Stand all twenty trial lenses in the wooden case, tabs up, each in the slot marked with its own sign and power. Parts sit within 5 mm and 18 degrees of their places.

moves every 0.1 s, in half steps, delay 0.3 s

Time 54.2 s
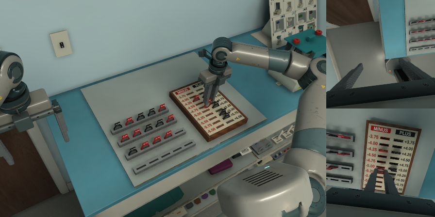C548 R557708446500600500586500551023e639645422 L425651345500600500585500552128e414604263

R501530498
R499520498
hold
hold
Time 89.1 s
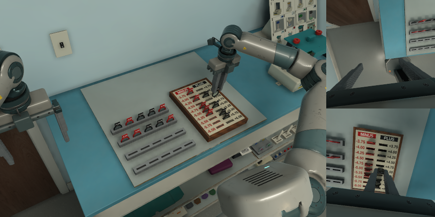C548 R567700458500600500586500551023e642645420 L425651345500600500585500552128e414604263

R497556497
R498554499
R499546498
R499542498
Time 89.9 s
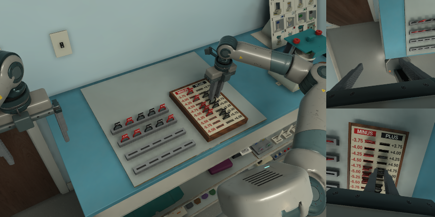C548 R566714458500600500586500551023e643651422 L425651345500600500585500552128e414604263

hold
hold
hold
R499498498500500500513
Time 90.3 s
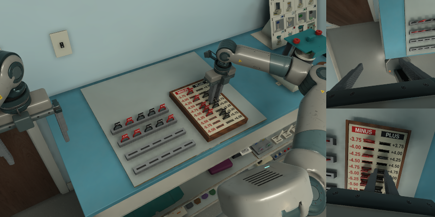C548 R566716458500600500586500551023e643652422 L425651345500600500585500552128e414604263

hold
hold
hold
R501486498
R501464498e494484500
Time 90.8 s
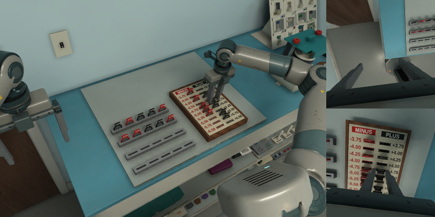C548 R566716458500600500586500551036e643652422 L425651345500600500585500552128e414604263

R484450490e484472501
R456448473
R424462456
R397476443
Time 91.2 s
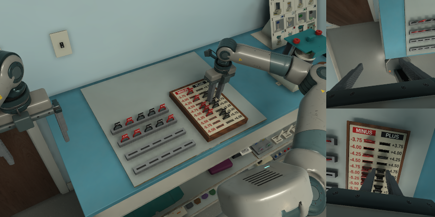C548 R566712458500600500586500551036e643650422 L425651345500600500585500552128e414604263

R382490435e407474524
R377498431e398474522
R374504429
R374506429
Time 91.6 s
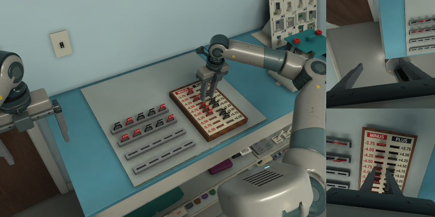C548 R549707449500600501586499551036e632646424 L425651345500600500585500552128e414604263

R380510434
R390512439
R409512448499500502500e412492506
R429510459e432492502
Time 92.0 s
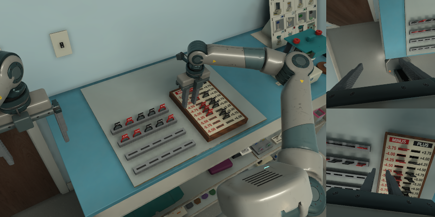C548 R531708440501600501586499551036e615642427 L425651345500600500585500552128e414604263

R453506470e452498502
hold
hold
hold
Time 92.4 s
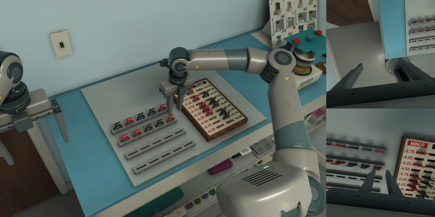C548 R518710433500600500586500551036e603641428 L424651345500600500585500552128e414604263

hold
hold
hold
hold
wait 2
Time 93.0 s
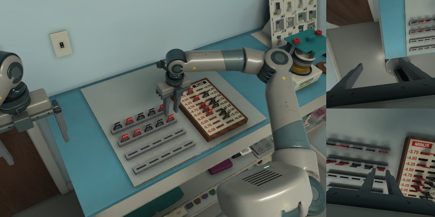C548 R517710432500600500586500551036e602641428 L424651345500600500585500552128e414604263

R504518501
R506536500
R506544500
R504536501
R502522499
hold
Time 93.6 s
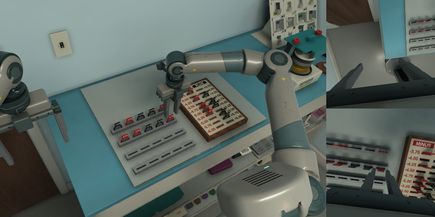C548 R517715432500600500586500551036e602644429 L424651345500600500585500552128e414604263

hold
hold
R502498499500500500464
hold
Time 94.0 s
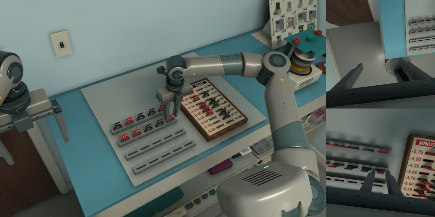C548 R517718433500600500586500551036e602646429 L425651345500600500585500552128e414604263

hold
hold
R502494499
R501476498
